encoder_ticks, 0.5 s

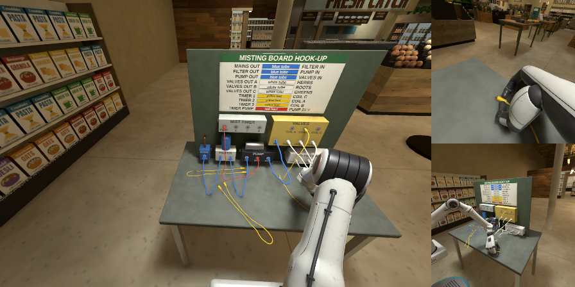R joints 28 48 94 -74 69 157, 499 -452 778, 19 -43 -88, -92 -40 0, 0, tips 24 49 153, 26 80 156, 9 61 100, -14 57 90, -30 56 81. Torso joints 502. Base. Camera 29 159 1584, 80 3 -59, 4 -100 0
2370,2594,3119,1205,2838,3835,0,24,49,153,26,80,156,9,61,100,-14,57,90,-30,56,81,502,0,0,2048

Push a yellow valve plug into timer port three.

2369,2595,3120,1205,2837,3837,0,25,54,153,27,77,155,9,62,92,-15,58,82,-30,58,76,502,0,0,2048
